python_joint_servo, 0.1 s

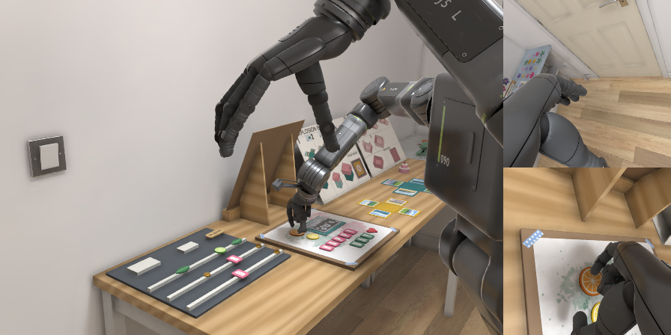R joints 46 87 -90 110 35 -66 127, 275 -536 38, -2 8 -100, 21 -98 -8, 35, tips 15 13 110, 15 82 112, 6 44 73, -10 40 65, -21 40 58. L joints 94 59 -49 112 79 -107 46, 418 283 495, 0 0 -100, -100 0 0, 96, tips 15 12 123, 21 -106 124, 4 -106 125, -13 -107 122, -28 -104 102. Torso joints 385. Base. Camera 473 798 609, -4 -96 -27, -100 5 0
right.servo_j([0.807, 1.522, -1.575, 1.919, 0.617, -1.148, 2.218])
right.gripper.move(0.035)
right.move_thumb(0.015, 0.013, 0.110)
right.move_index(0.015, 0.082, 0.112)
right.move_middle(0.006, 0.044, 0.073)
right.move_ring(-0.010, 0.040, 0.065)
right.move_little(-0.021, 0.040, 0.058)
left.servo_j([1.649, 1.025, -0.862, 1.961, 1.378, -1.864, 0.805])
left.gripper.move(0.096)
left.move_thumb(0.015, 0.012, 0.123)
left.move_index(0.021, -0.106, 0.124)
left.move_middle(0.004, -0.106, 0.125)
left.move_ring(-0.013, -0.107, 0.122)
left.move_little(-0.028, -0.104, 0.102)
torso.move(0.385)
base.move(0.000, 0.000, 0.000)

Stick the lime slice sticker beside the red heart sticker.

right.servo_j([0.932, 1.425, -1.603, 1.873, 0.653, -1.228, 2.147])
right.move_index(0.015, 0.081, 0.111)
right.move_ring(-0.010, 0.040, 0.066)
right.move_little(-0.021, 0.039, 0.059)
left.servo_j([1.649, 1.024, -0.862, 1.959, 1.378, -1.865, 0.804])
